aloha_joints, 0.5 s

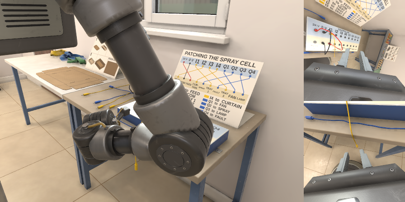R joints 22 28 -113 111 64 -57 25, 301 -93 755, 58 26 -77, 41 -91 -1, 33. L joints 89 34 -91 115 -47 -10 -8, 526 41 1089, 26 -62 -74, 0 -77 64, 30. Torso joints 830. Base. Camera -83 -600 1208, 66 64 -40, 70 -71 1
[1.550, 0.592, -1.594, 2.010, -0.821, -0.182, -0.137, 0.28, 0.386, 0.493, -1.968, 1.945, 1.125, -0.999, 0.445, 0.30, 0.830, 0.000, 0.000, 0.000]

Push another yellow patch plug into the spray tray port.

[1.549, 0.591, -1.594, 2.009, -0.820, -0.182, -0.138, 0.28, 0.308, 0.364, -1.873, 1.541, 0.913, -0.910, 0.800, 0.33, 0.830, 0.000, 0.000, 0.000]
